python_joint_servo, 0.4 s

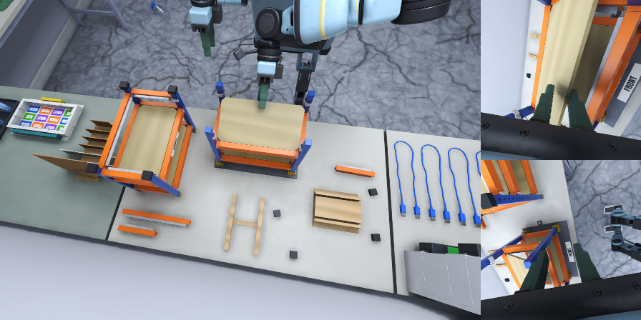R joints 151 65 -94 137 -68 95 -18, 339 -256 329, 20 0 -98, -98 -2 -20, 39. L joints 143 -1 -107 108 -105 78 23, 462 -70 255, 64 1 -77, -77 -2 -64, 22. Torso joints 435. Base. Camera 858 -38 834, -33 -11 -94, -19 98 -5
right.servo_j([2.643, 1.128, -1.648, 2.390, -1.189, 1.655, -0.323])
right.gripper.move(0.039)
left.servo_j([2.496, -0.026, -1.864, 1.878, -1.832, 1.367, 0.405])
left.gripper.move(0.022)
torso.move(0.435)
base.move(0.000, 0.000, 0.000)

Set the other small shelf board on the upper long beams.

left.servo_j([2.448, -0.059, -1.906, 1.917, -1.897, 1.367, 0.496])
